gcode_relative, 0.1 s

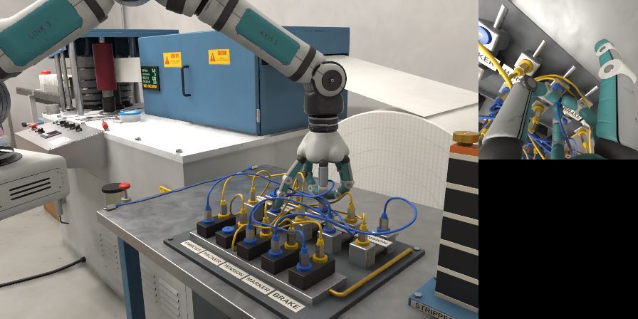R 500 -478 879, 0 -1 -100, -54 -84 0, 10, tips 0 -10 131, 90 -29 145, 10 9 132, -10 12 133, -90 -29 145. Base. Camera -289 -756 1189, 82 50 -26, 51 -86 -3

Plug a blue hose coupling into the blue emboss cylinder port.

G91 G1 X-0.2 Y0.0 Z-2.1 A0.0 B0.0 C0.0 S0.2
M100 (index) -0.9 -0.1 -0.1
